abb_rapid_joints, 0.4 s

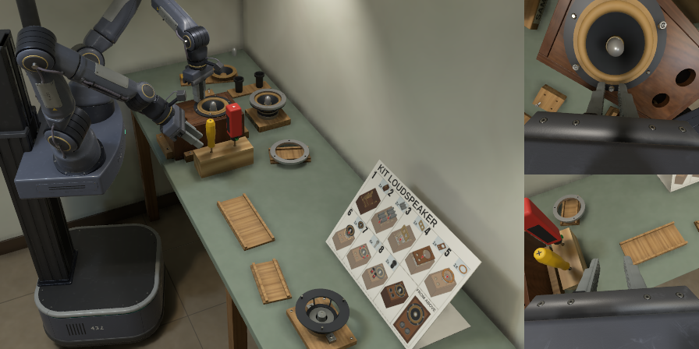R joints 19 1 21 134 95 -15 71, 442 -229 1020, 68 2 -73, 3 -100 0, 36. L joints 22 42 52 103 127 -70 13, 444 126 948, -1 -2 -100, -64 -77 2, 20. Torso joints 516. Base. Camera 502 -1731 2109, 7 77 -63, 100 -9 0
T_ROB_R: MoveAbsJ [19.0,0.7,21.5,133.6,95.0,-15.3,71.4], vmax, fine, tool0;
T_ROB_R: g_MoveTo 36.4;
T_ROB_L: MoveAbsJ [21.7,41.8,51.7,102.8,127.2,-70.4,13.1], vmax, fine, tool0;
T_ROB_L: g_MoveTo 19.6;
Set_torso [515.5];
Set_base [0.0,0.0,0.0];

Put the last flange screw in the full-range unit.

T_ROB_L: MoveAbsJ [22.6,39.9,52.8,102.0,129.1,-72.1,11.5], vmax, fine, tool0;
T_ROB_L: g_MoveTo 19.7;
Set_base [-0.1,0.0,0.0];
